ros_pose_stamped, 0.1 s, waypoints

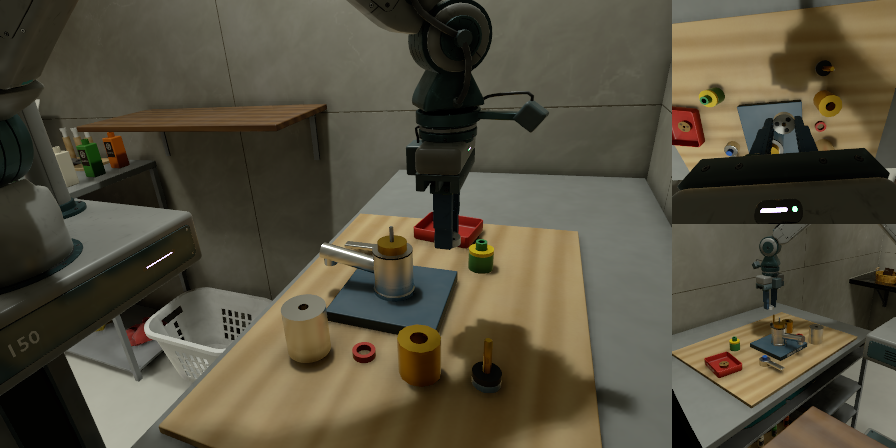R 573 239 154, 0 1 -100, 2 -100 -1, 29. Base. Camera 681 -249 392, -43 81 -40, 90 43 -10
pose: {position: {x: 0.5734, y: 0.2385, z: 0.1540}, orientation: {x: -1.000, y: -0.012, z: 0.000, w: 0.003}}
gripper: {position: 0.0293}
base: {forward: 0.0000, left: 0.0000, turn_left: 0.000}

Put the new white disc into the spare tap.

pose: {position: {x: 0.5318, y: 0.2556, z: 0.1580}, orientation: {x: -1.000, y: -0.011, z: 0.001, w: 0.002}}
gripper: {position: 0.0249}
base: {forward: -0.0002, left: 0.0000, turn_left: 0.000}
